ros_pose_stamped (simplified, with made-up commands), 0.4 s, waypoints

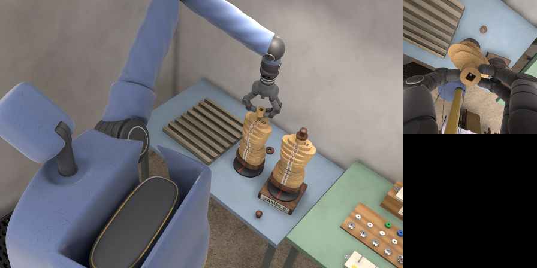R -166 -913 361, -1 0 -100, -99 -14 1, 31, tips 0 -28 158, 15 26 160, -15 25 160. Base. Camera -451 440 1645, 26 -63 -73, -90 -44 7
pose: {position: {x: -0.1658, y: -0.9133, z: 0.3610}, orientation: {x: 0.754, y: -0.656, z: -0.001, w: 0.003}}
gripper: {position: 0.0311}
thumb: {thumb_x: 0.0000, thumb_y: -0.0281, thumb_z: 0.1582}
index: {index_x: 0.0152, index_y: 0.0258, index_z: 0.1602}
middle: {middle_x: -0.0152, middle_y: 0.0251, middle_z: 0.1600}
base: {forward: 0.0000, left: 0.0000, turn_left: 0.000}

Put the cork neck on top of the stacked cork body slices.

pose: {position: {x: -0.1666, y: -0.9131, z: 0.3567}, orientation: {x: 0.755, y: -0.656, z: -0.001, w: 0.003}}
gripper: {position: 0.0166}
thumb: {thumb_x: 0.0000, thumb_y: -0.0225, thumb_z: 0.1562}
index: {index_x: 0.0152, index_y: 0.0202, index_z: 0.1579}
middle: {middle_x: -0.0152, middle_y: 0.0205, middle_z: 0.1586}
base: {forward: 0.0000, left: 0.0001, turn_left: 0.000}
